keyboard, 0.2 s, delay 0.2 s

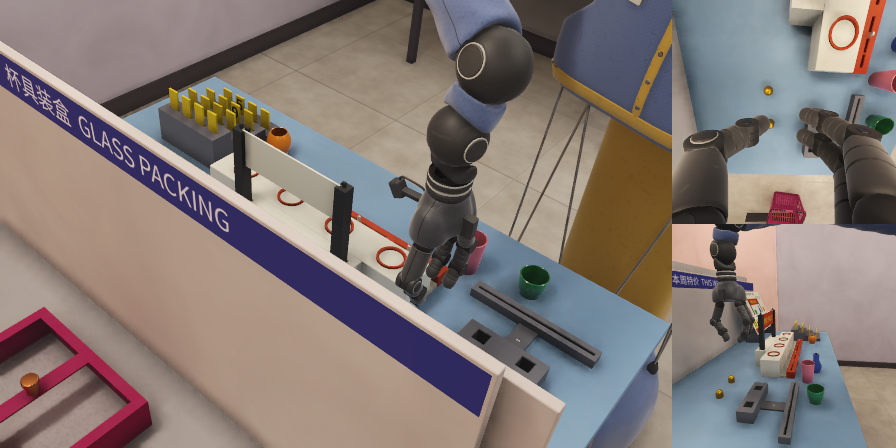R 182 753 749, 2 100 3, 66 -3 75, 36, tips 0 -30 176, 15 29 178, -15 28 178. Base. Camera 942, 4 65 76, 100 -6 0

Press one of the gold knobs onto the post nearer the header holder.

> d13 f35 s24 x1
